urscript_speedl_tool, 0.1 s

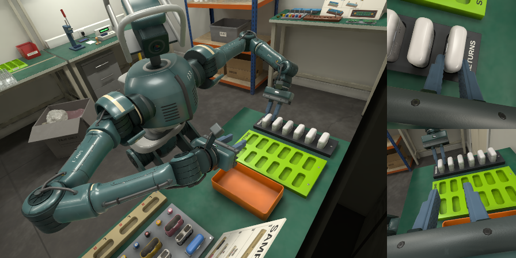R 56 453 471, 63 34 70, 74 -1 -67, 36. L 238 610 757, -41 79 -46, -74 1 68, 21. Base. Camera 643, -10 63 77, 99 15 0

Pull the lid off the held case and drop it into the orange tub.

speedl(in_tool([0.000, 0.001, 0.088, 0.00, 0.00, 0.00]), a=5) # right
rq_move(173) # right
speedl(in_tool([0.113, -0.010, -0.126, 0.00, 0.00, 0.00]), a=5) # left
rq_move(255) # left
set_base([0.000, 0.000, 0.00])
